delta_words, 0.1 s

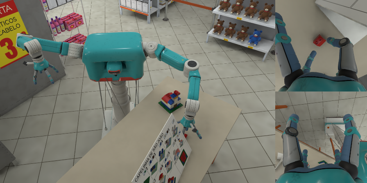R -583 810 975, 0 100 0, 69 0 72, 126, tips 0 -73 123, 72 0 123, 0 72 123, -72 0 123. L 258 1084 741, -8 99 -14, -53 -16 -83, 43, tips 0 28 123, 96 0 108, 0 -28 123, -96 0 108. Base. Camera 1137, -2 70 71, 100 3 0

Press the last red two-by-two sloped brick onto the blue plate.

R right 0i500500500m500500500r500500500 L down 7 away 1 tipaway 0 close 1i500500500m500501500r500500500 B500500500
